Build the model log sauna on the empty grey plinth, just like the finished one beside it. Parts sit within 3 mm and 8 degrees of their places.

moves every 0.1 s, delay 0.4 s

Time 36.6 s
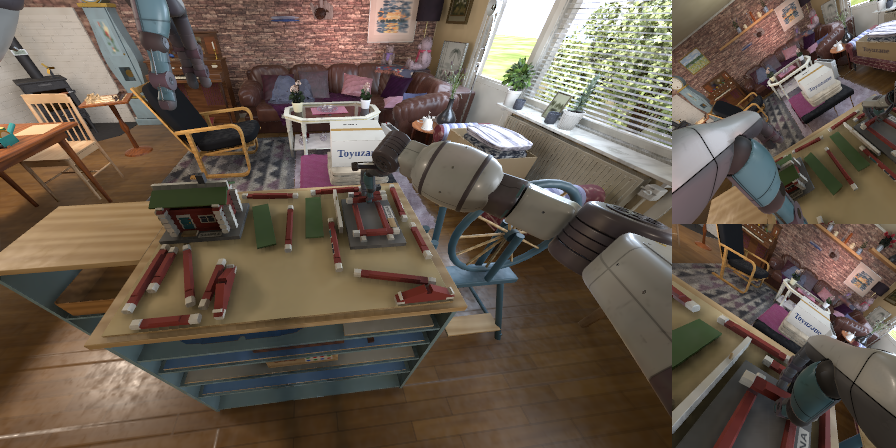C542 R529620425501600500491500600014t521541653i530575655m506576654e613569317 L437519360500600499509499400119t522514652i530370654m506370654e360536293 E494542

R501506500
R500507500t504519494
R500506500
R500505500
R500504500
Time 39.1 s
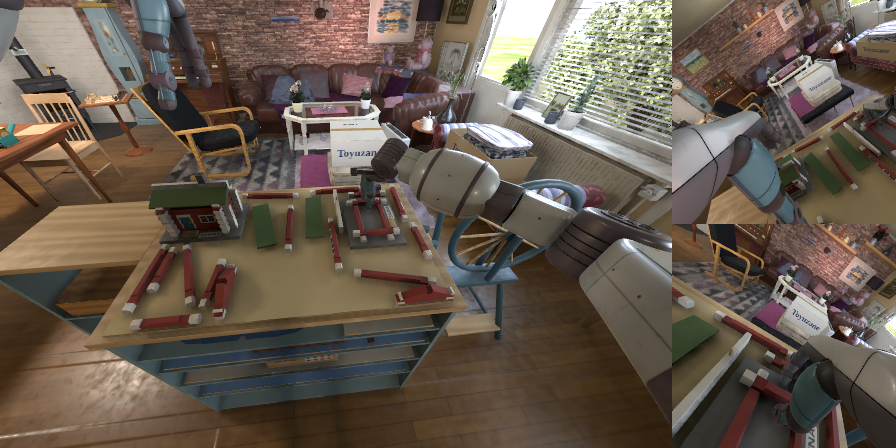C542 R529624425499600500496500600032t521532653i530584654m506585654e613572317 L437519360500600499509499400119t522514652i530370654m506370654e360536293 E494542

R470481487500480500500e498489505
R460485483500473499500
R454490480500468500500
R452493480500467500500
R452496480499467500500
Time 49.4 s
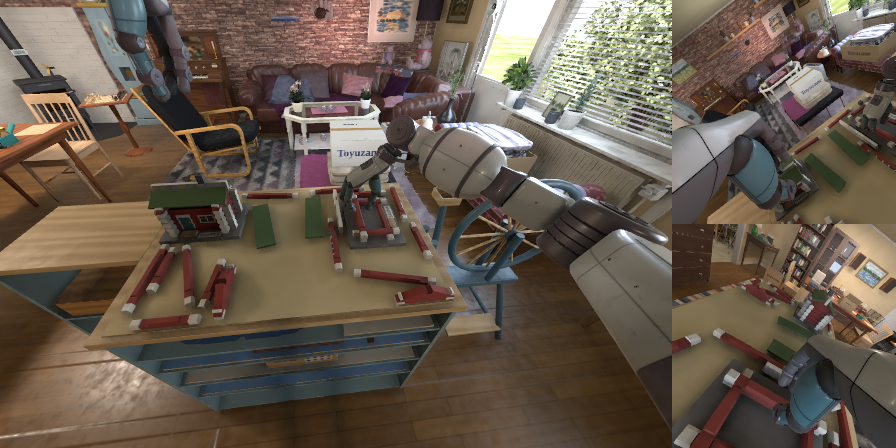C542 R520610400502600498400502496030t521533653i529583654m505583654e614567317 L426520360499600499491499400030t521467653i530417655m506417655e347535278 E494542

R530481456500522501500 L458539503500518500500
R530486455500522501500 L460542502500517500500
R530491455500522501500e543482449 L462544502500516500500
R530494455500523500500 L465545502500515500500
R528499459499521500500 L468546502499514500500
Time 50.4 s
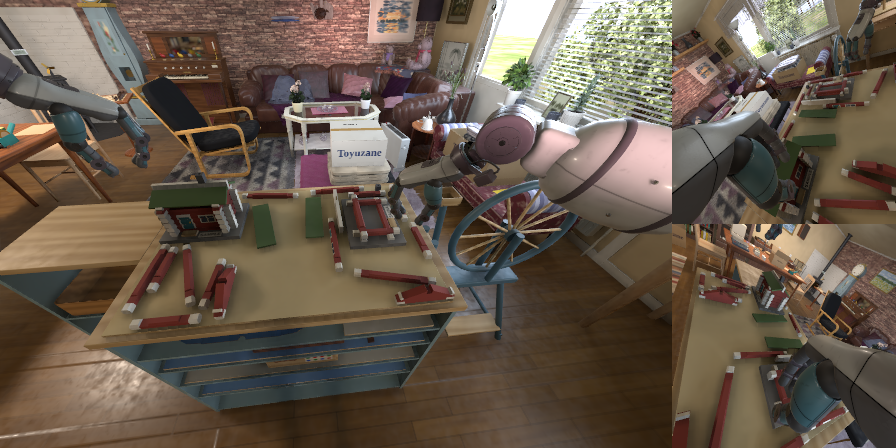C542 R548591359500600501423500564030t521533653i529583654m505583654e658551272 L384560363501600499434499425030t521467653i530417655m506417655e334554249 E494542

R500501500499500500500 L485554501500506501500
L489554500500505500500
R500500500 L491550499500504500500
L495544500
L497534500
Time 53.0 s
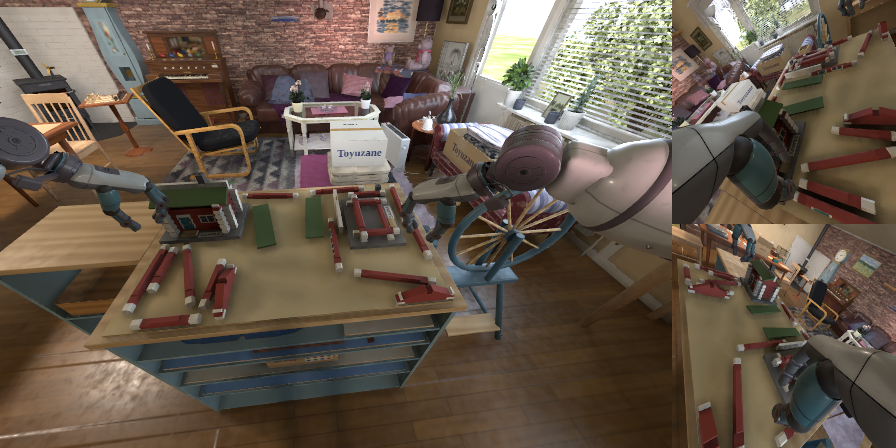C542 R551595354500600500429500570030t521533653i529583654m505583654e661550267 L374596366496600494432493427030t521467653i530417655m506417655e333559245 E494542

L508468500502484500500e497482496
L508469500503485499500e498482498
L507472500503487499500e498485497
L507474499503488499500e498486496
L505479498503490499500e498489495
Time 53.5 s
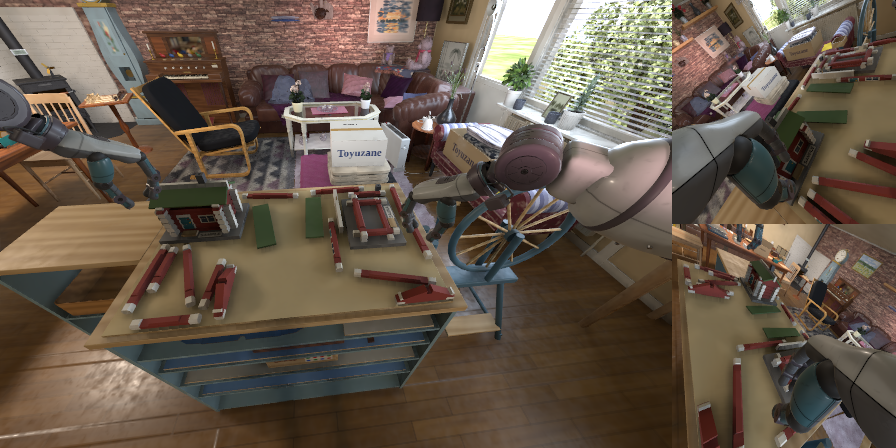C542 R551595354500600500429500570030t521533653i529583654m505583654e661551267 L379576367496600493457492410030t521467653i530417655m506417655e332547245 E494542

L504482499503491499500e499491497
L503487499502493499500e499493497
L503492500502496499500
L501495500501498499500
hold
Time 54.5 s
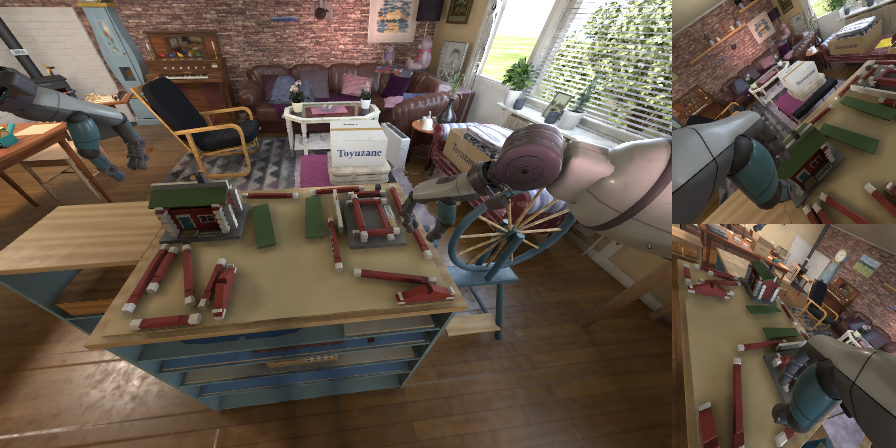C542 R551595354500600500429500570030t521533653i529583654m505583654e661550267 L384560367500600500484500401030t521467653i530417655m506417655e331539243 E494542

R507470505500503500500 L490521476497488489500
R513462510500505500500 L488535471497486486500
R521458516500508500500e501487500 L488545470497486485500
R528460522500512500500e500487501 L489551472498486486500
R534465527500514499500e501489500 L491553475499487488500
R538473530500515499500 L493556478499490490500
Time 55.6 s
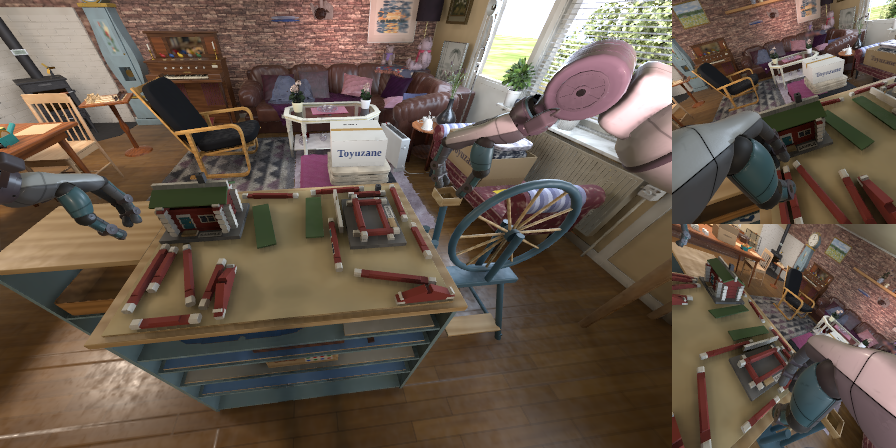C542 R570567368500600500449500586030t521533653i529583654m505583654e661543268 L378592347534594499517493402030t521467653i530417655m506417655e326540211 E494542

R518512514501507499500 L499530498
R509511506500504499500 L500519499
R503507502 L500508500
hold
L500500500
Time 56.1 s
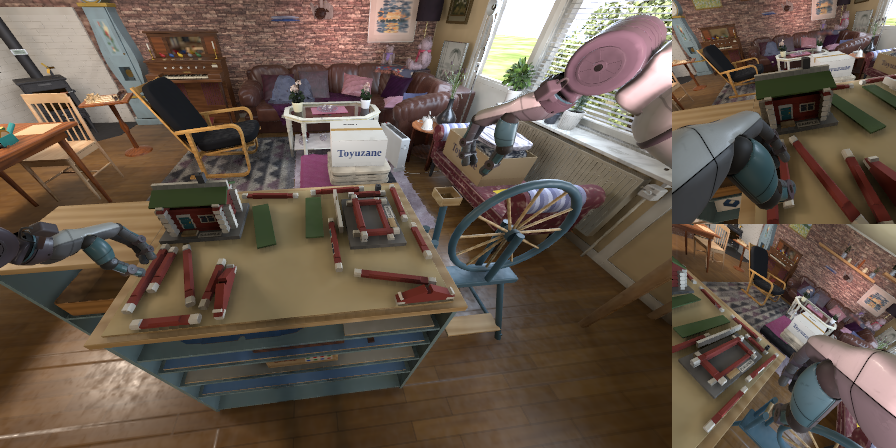C542 R588565381499600500472500596030t521533653i529583654m505583654e661544268 L377617342541591502524492403030t521467653i530417655m506417655e326541208 E494542

hold
hold
L499501500
L499503500
L499505500500499499500
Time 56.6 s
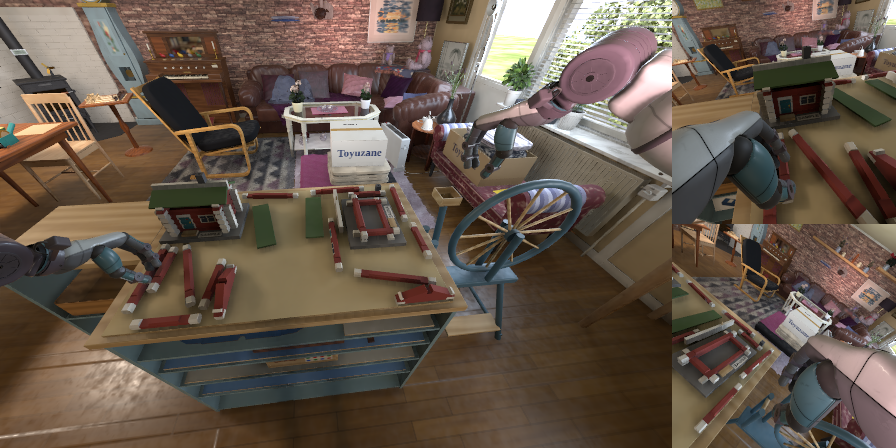C542 R589567382500600500474500596030t521533653i529583654m505583654e661544268 L376620342541591503524492403030t521467653i530417655m506417655e326541209 E494542

L499506500
L499506500
L500505500
L501503500
L500502500
L499501500
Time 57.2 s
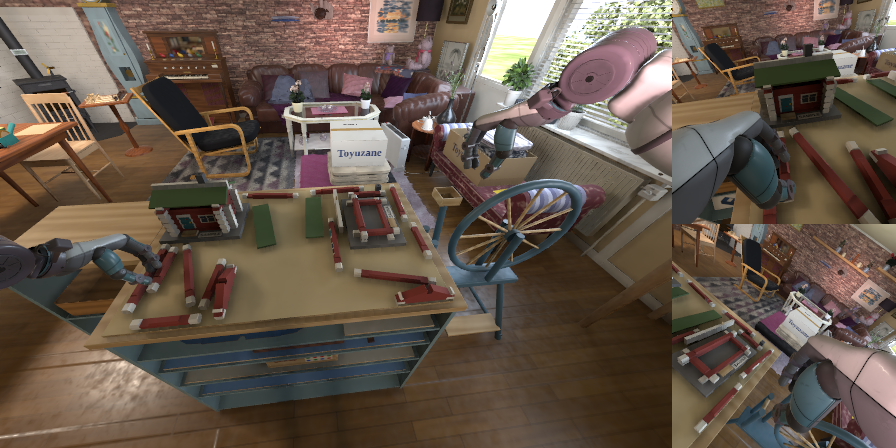C542 R589567382500600500474500596030t521533653i529583654m505583654e661544268 L376622342541591503525492403030t521467653i530417655m506417655e326542209 E494542

L498501499
L497501499
L496501500
L496502500m500499500
L495503500
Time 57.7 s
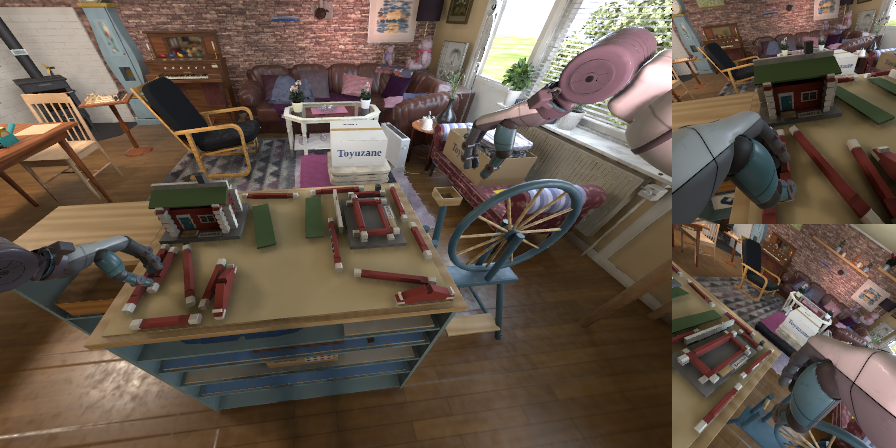C542 R589567382500600500474500596030t521533653i529583654m505583654e661544268 L376624342541591503525492403030t521467653i530417655m506417655e326542209 E494542

L495505499
L494505499499500500500m499498501
L492506499m498497501
L491506499
L492507498m498496502
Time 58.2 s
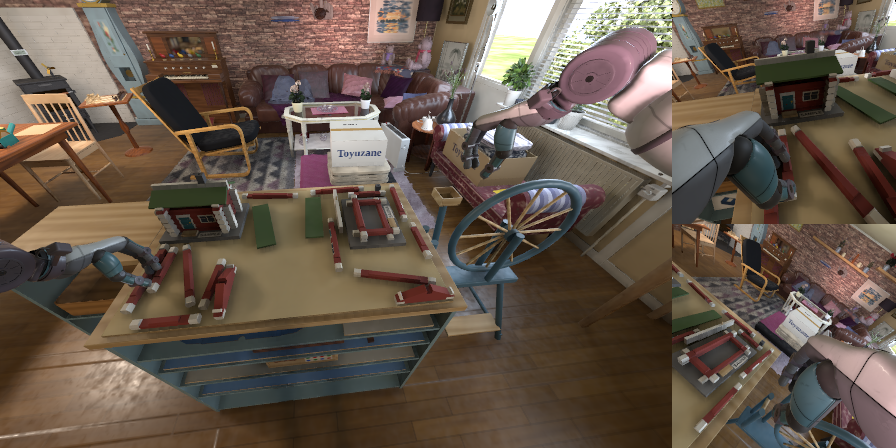C542 R589567382500600500474500596030t521533653i529583654m505583654e661544268 L374624343541591503524493403029t521467653i530417655m507419654e326542209 E494542

Lm498495503
L498508498m498494503
L501505501m498496502
L501497501m499496502
L501492500499499500500
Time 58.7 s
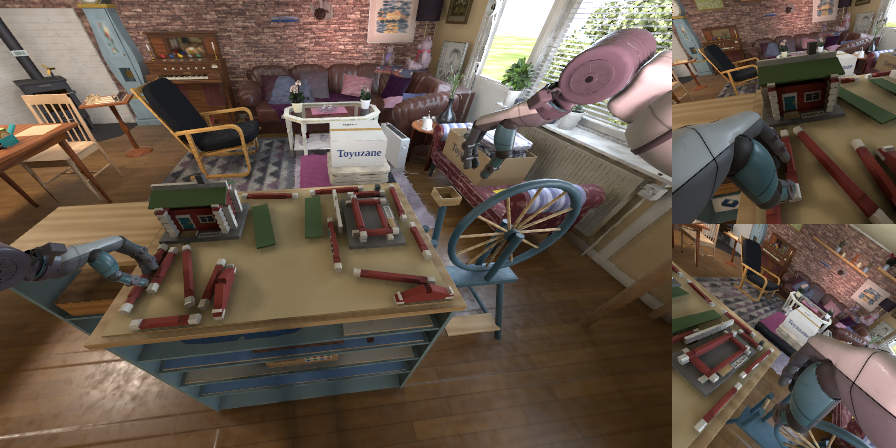C542 R589567382500600500474500596030t521533653i529583654m505583654e660544268 L372623343541591504524493403029t521468653i530417655m507420652e325542208 E494542

L499488501499493502500
L498488501499486504500m501502499
L497491501498479506500
L496494502497474508500m501503499
L495496504496470509500
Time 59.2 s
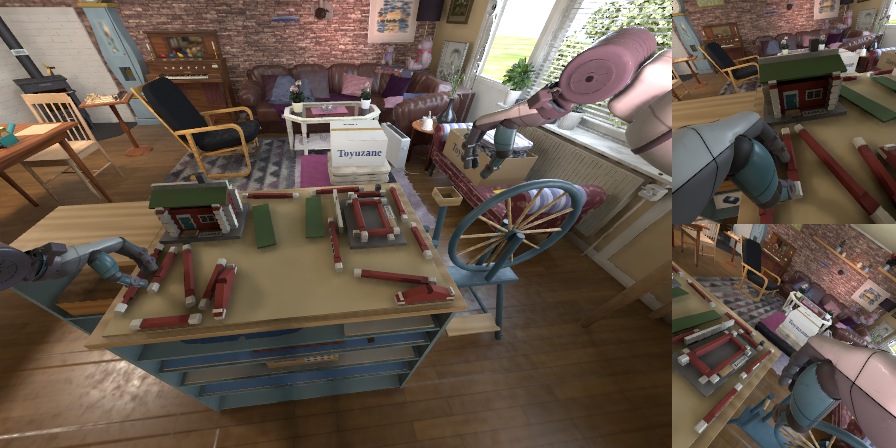C542 R589567382500600500474500596030t521533653i529583654m505583654e661544268 L372623342541591503525492403032t521468653i530417655m504414656e326541208 E494542

L495497505496469509500
L495499505494469509500e501513534
L495500505493469509500e504515544
L495499506492469508500e506516549
L495502505491469506500e509518551
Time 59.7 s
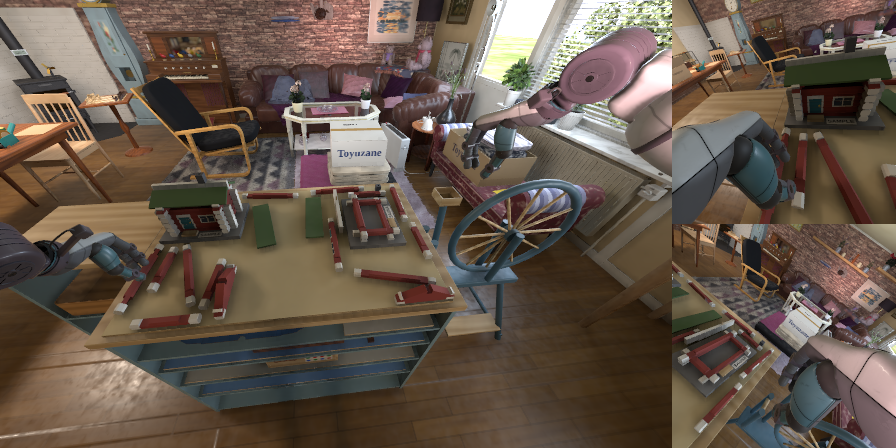C542 R589567382500600500474500596030t521533653i529583654m505583654e661544268 L369619344526596513564493423030t521468653i530417655m506417655e326544213 E494542

L495502505491469505500e511517551
R500500500 L495503505490470505500e513516550
L495504505491474504500e513513544
L496504505492479502500
L497505503494485502500
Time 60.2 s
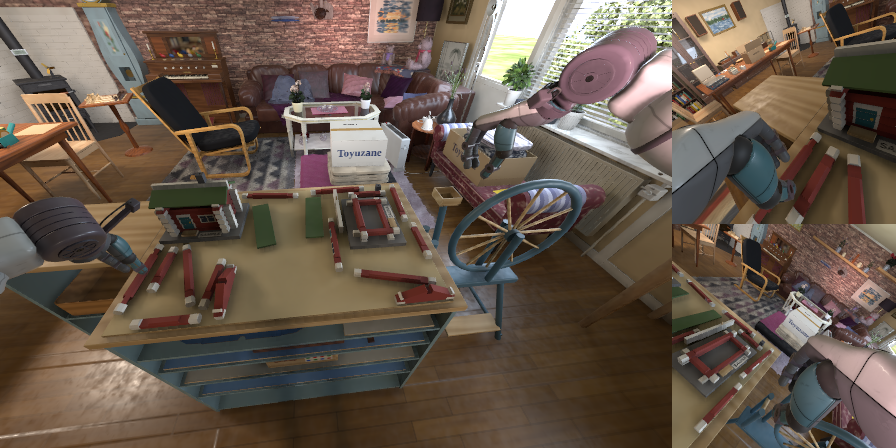C542 R589567382500600500474500596030t521533653i529583654m505583654e661544268 L366619346509599512593496463030t521468653i530417655m506417655e328549230 E494542

L498505502496491501500
L500504500497496501500
hold
hold
L500500500500500500500
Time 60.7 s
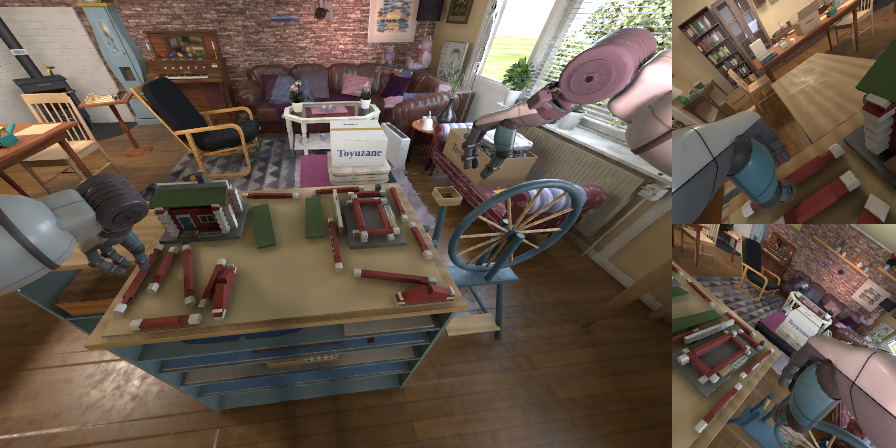C542 R589567382500600500474500596030t521533653i529583654m505583654e661544268 L363621347501600501600499505030t521468653i530417655m506417655e334555248 E494542

Lt500499500i500502500m500501499
L500497501i500501500
L500493504t501495499i500503499m500502499
L500490512t500499500i500501500m500501500
L499490521t500498500i500502500
L499494526501500500500t500495499i500504499m500501500
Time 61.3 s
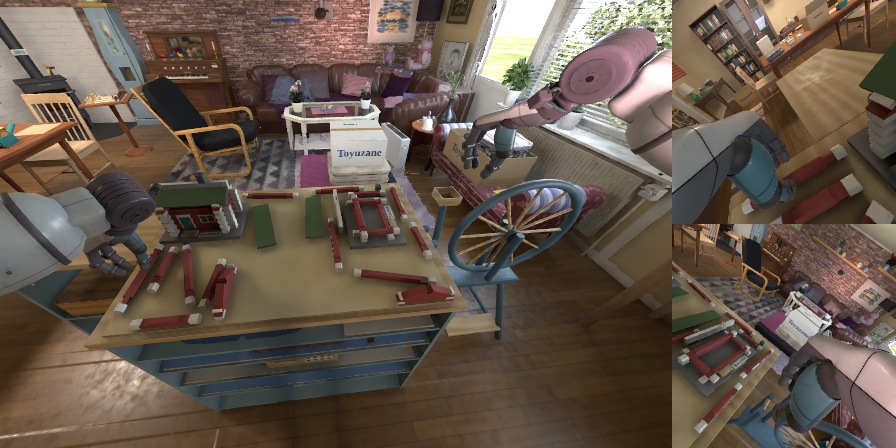C542 R589567382500600500474500596030t521533653i529583654m505583654e661544268 L363621347501600499600500509030t521467653i530417655m506417655e335556251 E494542

L499500526t500501500i500499500m500499500
L499505518t500502501m500499501
L499506510
L500505503501501501500
hold
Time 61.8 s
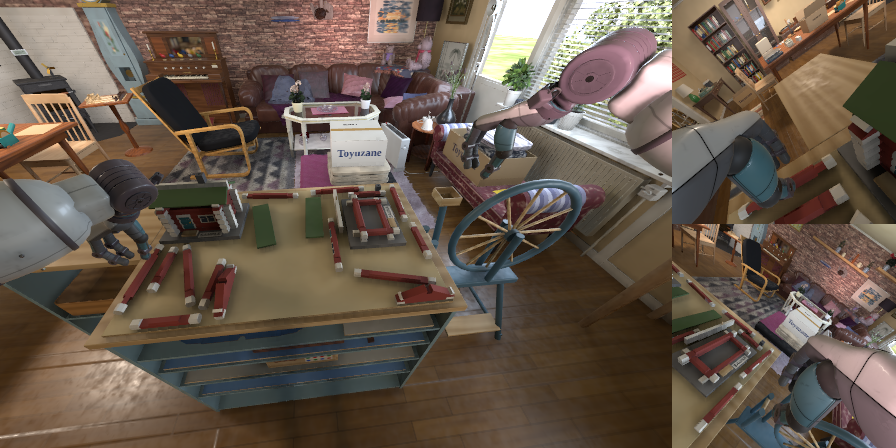C542 R589567382500600500474500596030t521533653i529583654m505583654e661544268 L363618356501600499600499509022t522462652i530422654m506419654e338557258 E494542

hold
hold
L500504500
L500509500e500499501
L500514499
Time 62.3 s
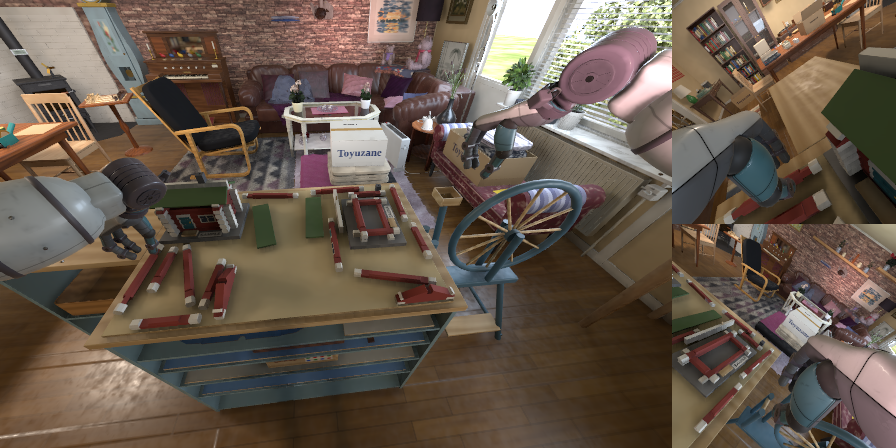C542 R589567382500600500474500596030t521533653i529583654m505583654e661544268 L363620360500600500600500508027t521466653i530419654m506418655e339558260 E494542

L499515499
L499515500
L500513500
L500509500
L500506500
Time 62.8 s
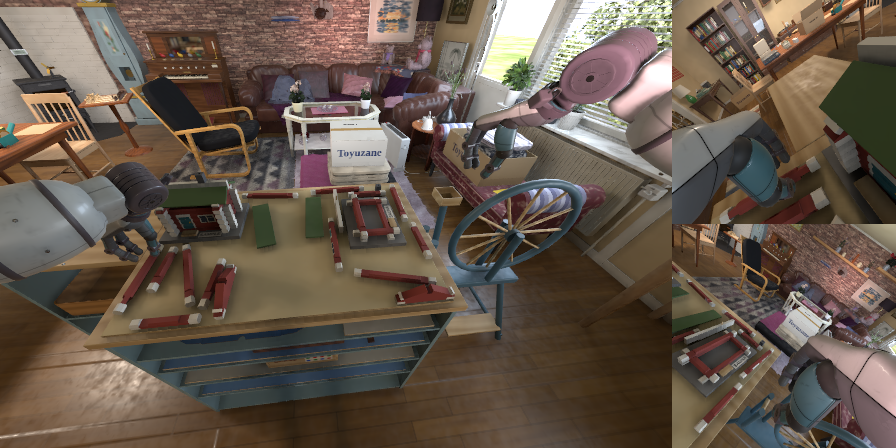C542 R589567382500600500474500596030t521533653i529583654m505583654e661544268 L363623360500600500600500508027t521466653i530419654m506418655e339559260 E494542

L500503500
hold
hold
hold
L500495500t500502500i500498501m500499500
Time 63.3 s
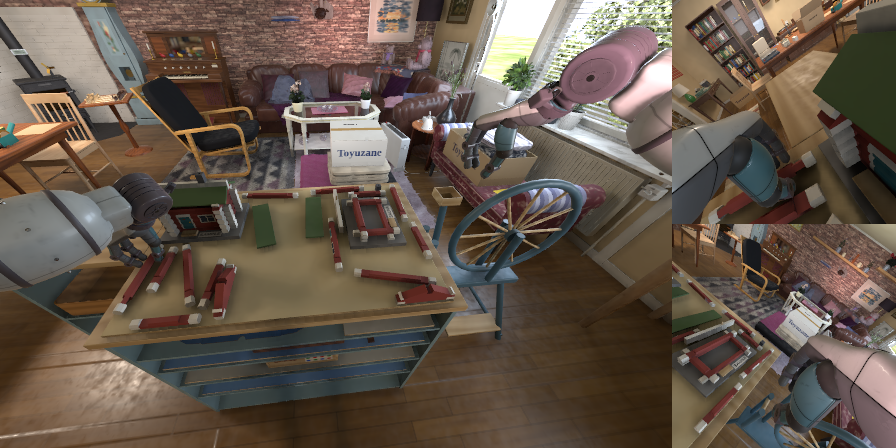C542 R589567382500600500474500596030t521533653i529583654m505583654e661544268 L363628360500600500600500508027t521466653i530419654m506418655e339560260 E494542

L500488499500500499500
L503478493500500496500i500499500
L506473485500500491500
L509476477501499486500
L512486472501499483500e486487468
L510498476501500486500
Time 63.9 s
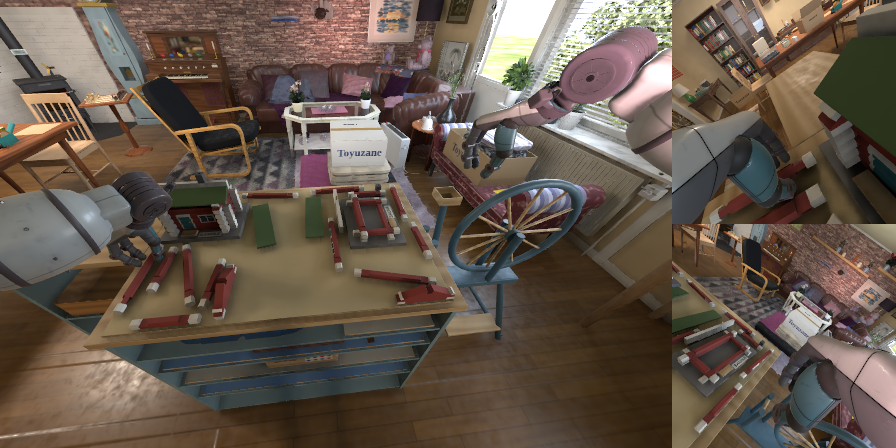C542 R589567382500600500474500596030t521533653i529583654m505583654e661544268 L363626359501600500600499508030t521467653i530417655m506417655e339559258 E494542

L506504486500500491500
L503506495
hold
L500500500
hold
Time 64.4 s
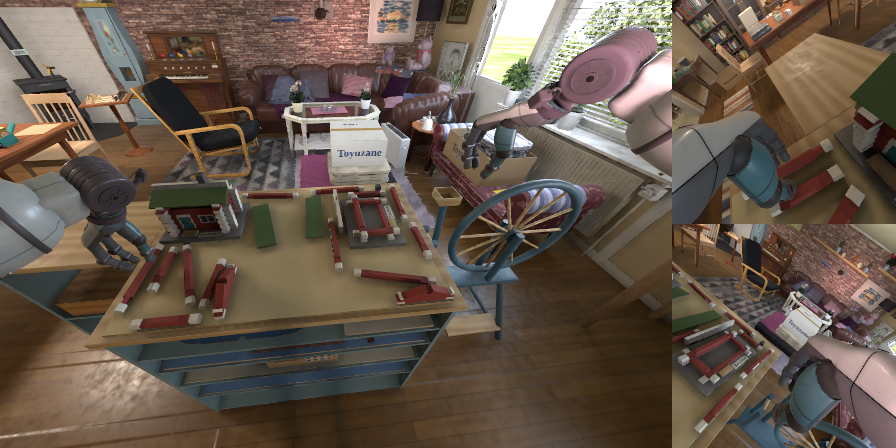C542 R589567382500600500474500596030t521533653i529583654m505583654e661544268 L368618349523597502597477508030t521467653i530417655m506417655e333555246 E494542

hold
hold
hold
L499501500
hold
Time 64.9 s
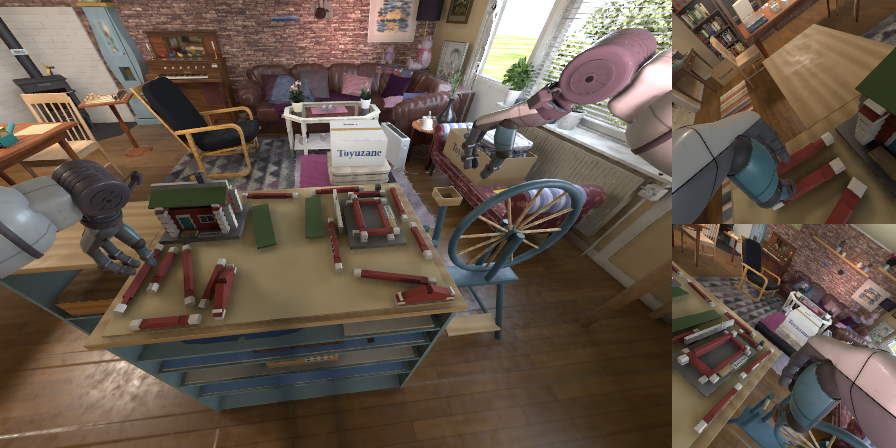C542 R589567382500600500474500596030t521533653i529583654m505583654e661544268 L369619348525597501597475509030t521467653i530417655m506417655e333555246 E494542

hold
hold
L500503501
L500505501
L501508501501500500500
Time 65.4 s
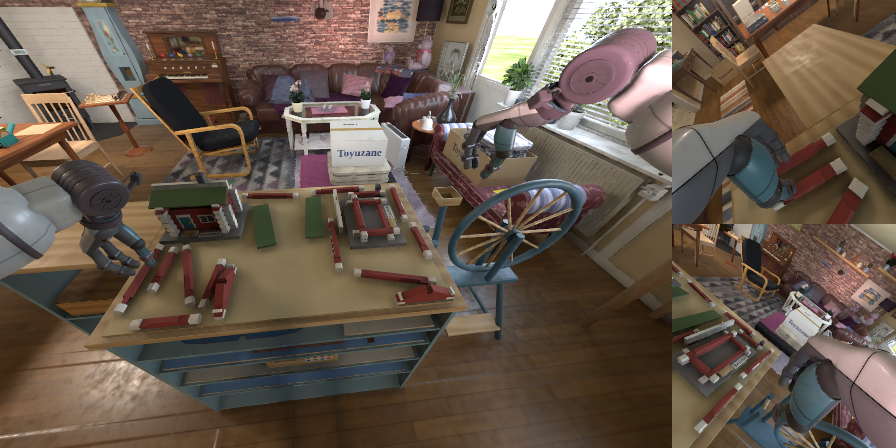C542 R589567382500600500474500596030t521533653i529583654m505583654e661544268 L368619348525597501597475509030t521467653i530417655m506417655e333555245 E494542

L501509500
L500508500
L500505500
L501504500
L503504500i500497501
L505504501m500499500
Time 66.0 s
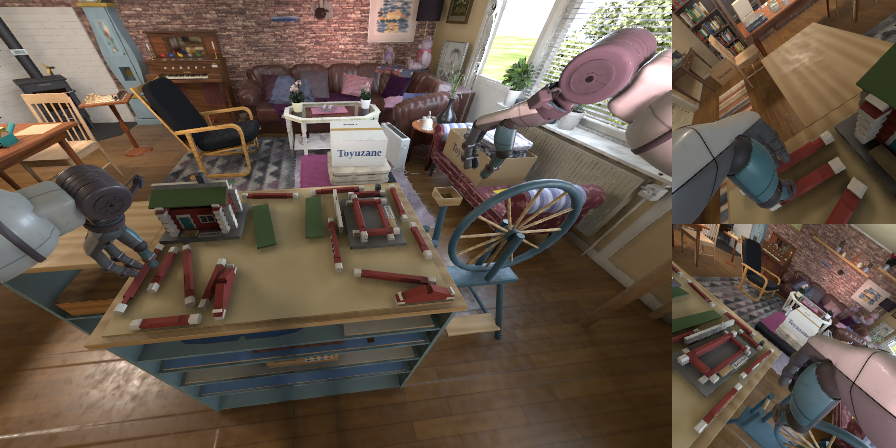C542 R589567382500600500474500596030t521533653i529583654m505583654e661544268 L369622348525597502597475508029t521467653i530418654m506417655e333556245 E494542

L506504501
L507504501i501496501
L507503501i501495501
L506503501i501495501
L506503501i500495501m500497501
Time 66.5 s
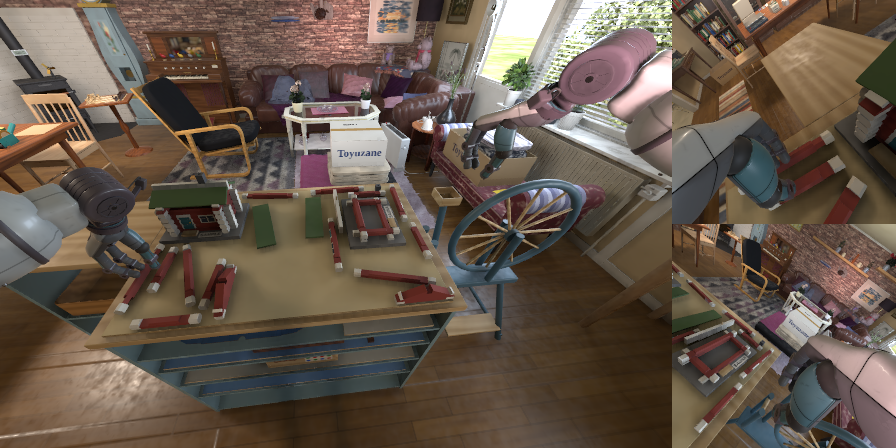C542 R589567382500600500474500596030t521533653i529583654m505583654e661544268 L369623348524597502597476508028t521467653i530419654m506418654e333556246 E494542

L505502500i500495501
L504501500i500495501
L502497500
L501494500
L498492500m500501500
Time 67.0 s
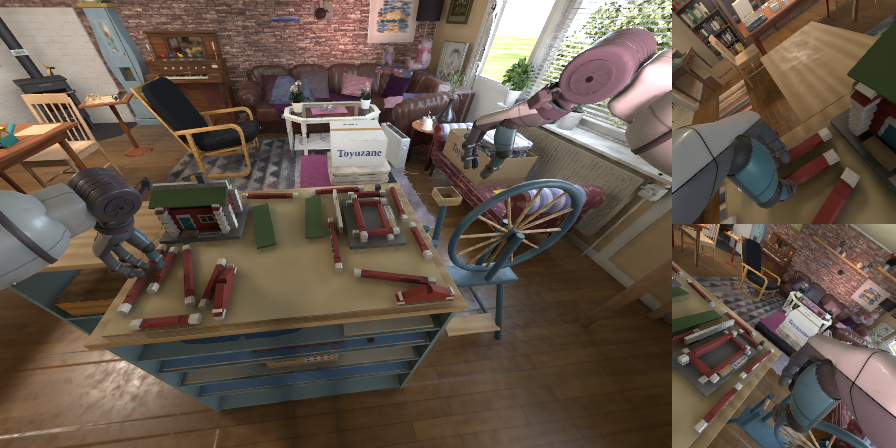C542 R589567382500600500474500596030t521533653i529583654m505583654e661544268 L373623348524597502597476509030t521467653i530418655m506417654e334557248 E494542

L496492500i500502499
L494493500i500503499
L494495500
hold
Li500501500
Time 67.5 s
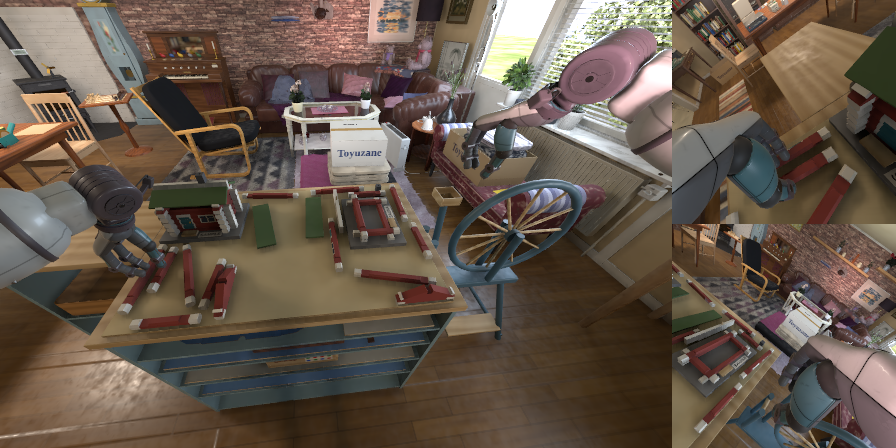C542 R589567382500600500474500596030t521533653i529583654m505583654e661544268 L373621348525597502597475509032t521467653i530413655m506416655e334556247 E494542

L500500500
hold
L500499499500501500500
R501496498 L499495497500502501500
R501492494 L497491494500504502500
R502489484 L494490487500510504500
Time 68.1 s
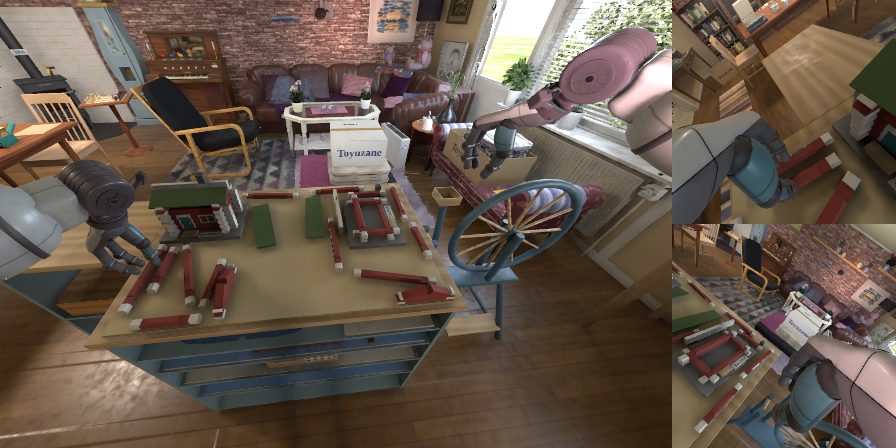C542 R589567382500600500474500596030t521533653i529583654m505583654e661544268 L371619348525597502597475508030t521467653i530417655m506416655e333556247 E494542

R503489473 L491492480500516507500
R505492462 L488497472501522510500
R505497455 L487501468502525512500
R504504457 L487507468502524511500
R503508466 L490511474502520509500
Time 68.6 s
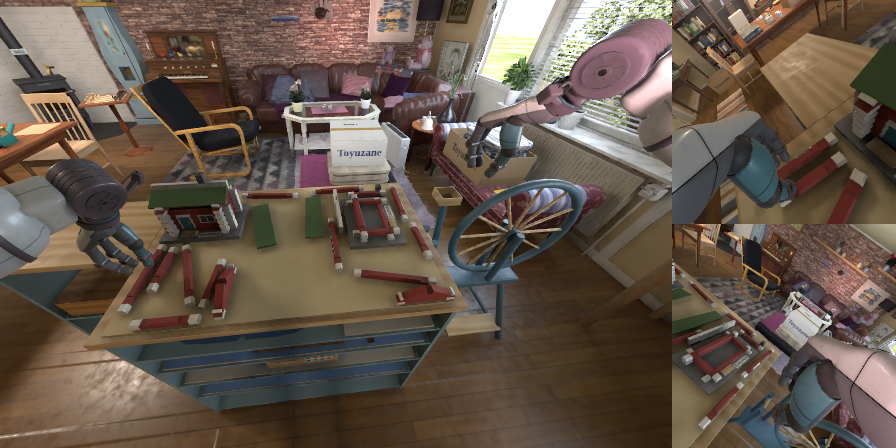C542 R590564376500600500474500596030t521533653i529583654m505583654e663542263 L369616343519598499598481495030t521467653i530417655m506416655e331553240 E494542

R502512480 L493514484502513506500
R501512491 L497513493501507503500
R500508498 L499509499
hold
hold
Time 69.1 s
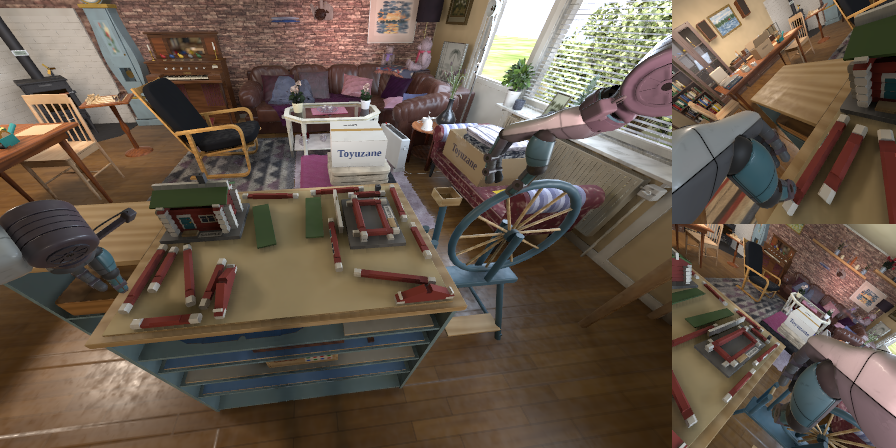C542 R591566358500600501474499596030t521533653i529583654m505583654e668538246 L362619330501600499591499459030t521467653i530417655m506416655e327548222 E494542

R500499500
hold
L500500500
L500501500
L500503500
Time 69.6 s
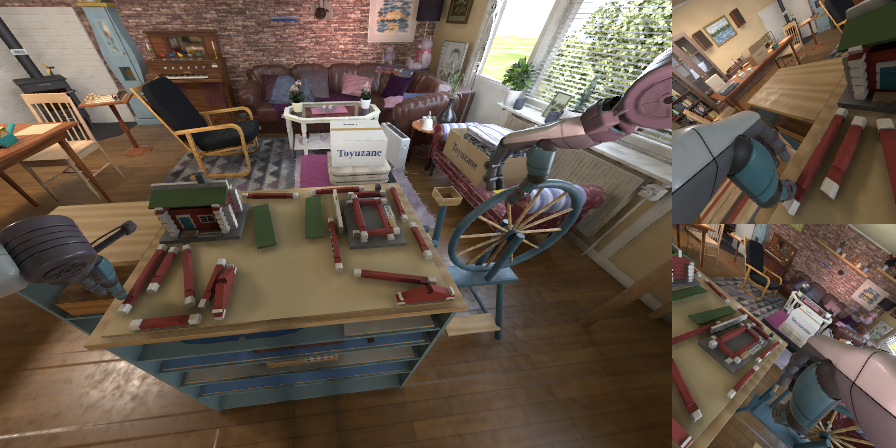C542 R591567357500600500474500596030t521533653i529583654m505583654e669537244 L362622329500600499590499457030t521467653i530417655m506416655e327547221 E494542

L500506500501500500500
L500508500
L500508500
L500507500
L500505500
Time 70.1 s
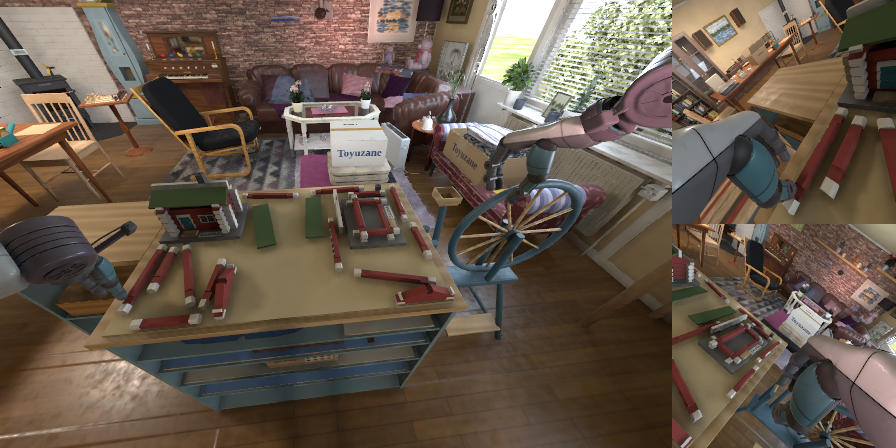C542 R591567357500600500474500596030t521533653i529583654m505583654e669537245 L362622329500600499590499457030t521467653i530417655m506416655e327547221 E494542

L500503500
hold
L500501498
L500501496
L500501494
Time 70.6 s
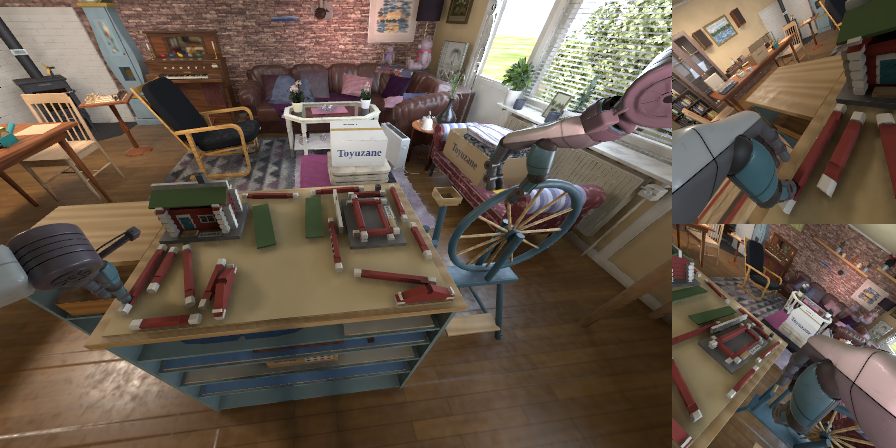C542 R591567357500600500474500596030t521533653i529583654m505583654e669537245 L362626330501600500590499457030t521467653i530417655m506416655e327548221 E494542

L500501493
L501501491
L501501490
L501501489
L501501487t498502500
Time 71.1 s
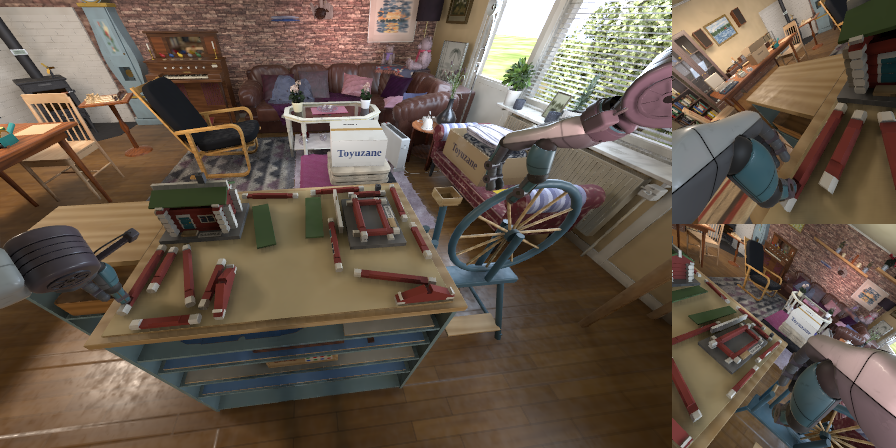C542 R591567357500600500474500596030t521533653i529583654m505583654e669537245 L362626327501600500591499458029t523466653i530417655m506416655e327548219 E494542

L502501486
L502501485t497502500
L501501484
L501501486t497503500
hold
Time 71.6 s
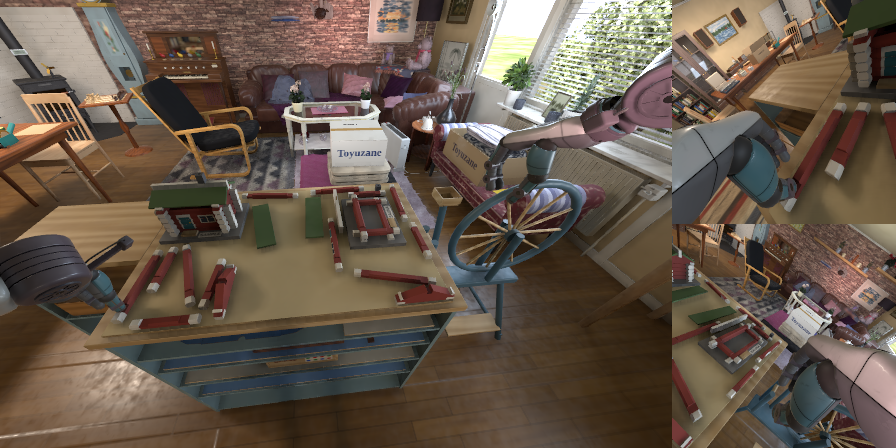C542 R591567357500600500474500596030t521533653i529583654m505583654e669537245 L363626322500600500591500458029t522466653i530417655m506416655e326545215 E494542

hold
L499501502t499502501
L499498503t499502501
L499494502
L501488503500496500500t501500500
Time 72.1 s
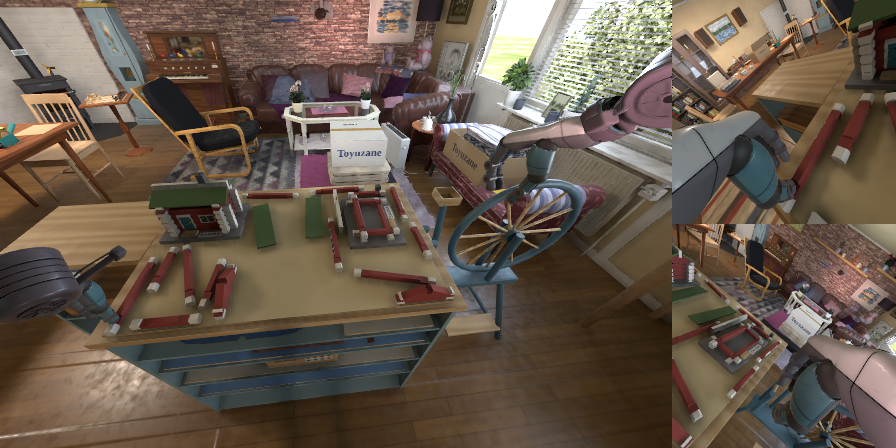C542 R591567357500600500474500596030t521533653i529583654m505583654e669537245 L363626317501600500591499457030t521467653i530417655m506416655e326543211 E494542

L503483508500490500500t501498500
L506485515500483500500e502511533
L508491522500476500500t501499500
L508497524499473500500
L508502521499475500500
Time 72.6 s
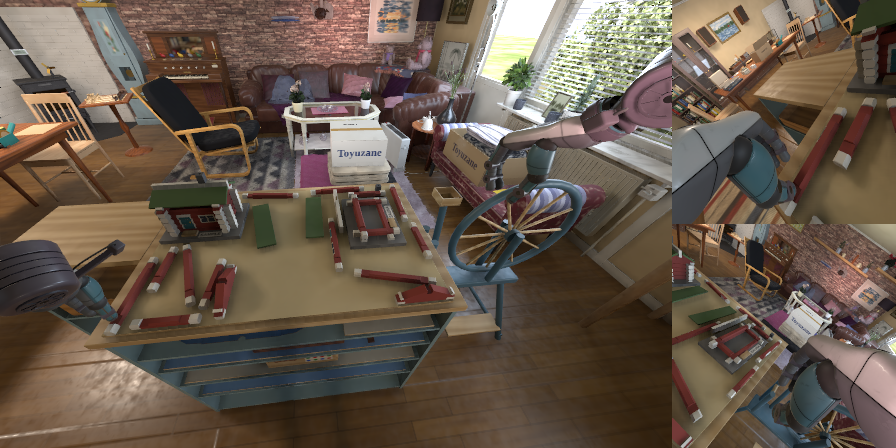C542 R591567357500600500474500596030t521533653i529583654m505583654e669537245 L363621319501600500593499463032t520469654i530417655m506416655e326544214 E494542

L506505516499481501500
L505507510500488501500
L503506505500493501500
hold
hold
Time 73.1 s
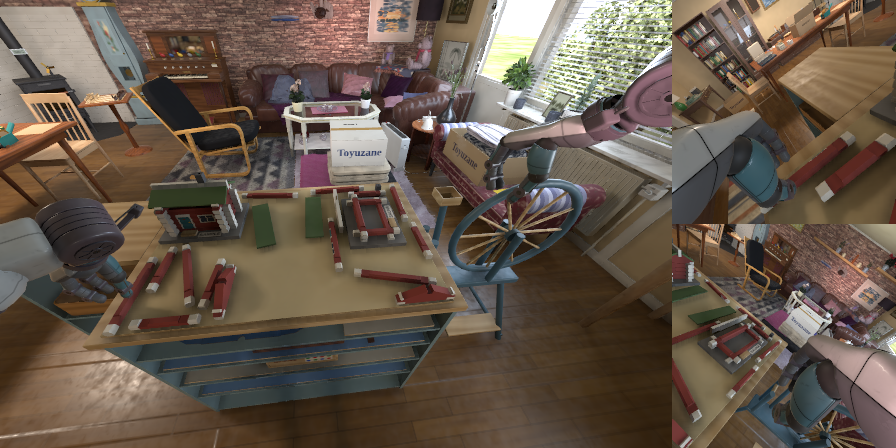C542 R591567357500600500474500596030t521533653i529583654m505583654e669537244 L367619327501600500600499500031t521468654i530417655m506416655e329551231 E494542

hold
L499503498500500497500
L498507496500499495500
L497510495500499495500
L498512497501499496500
L499512499
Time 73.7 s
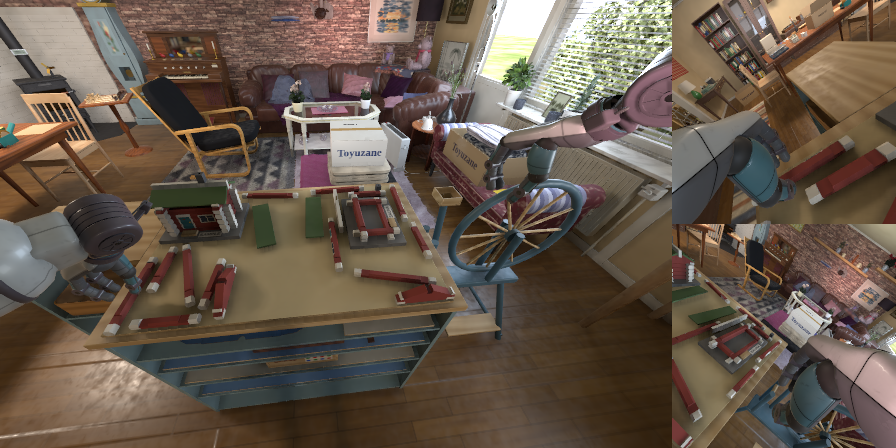C542 R591567357500600500474500596030t521533653i529583654m505583654e669537245 L368621329500600500600500509031t521468654i530417655m506416655e331554238 E494542

L500511500500500499500
L501507500
L500504500
L500502500
hold
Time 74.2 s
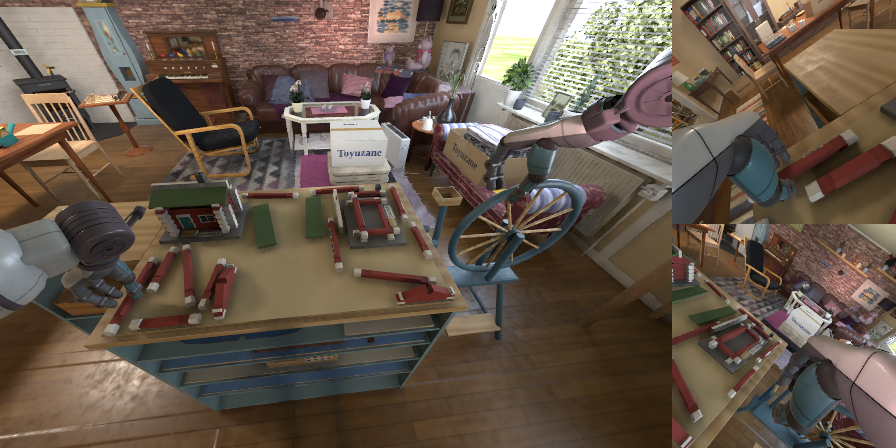C542 R591567357500600500474500596030t521533653i529583654m505583654e669537245 L367626328507600501599493510031t521468654i530417655m506416655e330554235 E494542

hold
L500500500t500497500i500501500m500502500
L499500500t500494500i500505500m500505500
Lt500494500m500506500
L499500500t500494500i500505500m500506500
